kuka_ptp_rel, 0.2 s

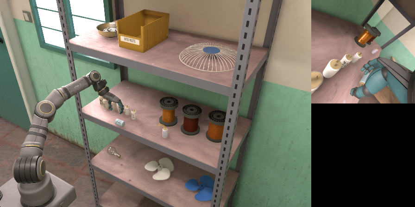R joints -38 62 -67 50 18 82 78, 609 3 61, 3 -2 -100, 13 -99 2, 51, tips 13 8 105, 18 71 105, 3 71 106. Torso joints 525. Camera -337 -843 937, 71 44 -55, 53 -85 0

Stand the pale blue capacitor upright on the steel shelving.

PTP_REL {A1 -0.81, A2 -2.80, A3 1.11, A4 4.31, A5 -0.39, A6 -3.86, A7 -6.87}
GRIP(51.1)
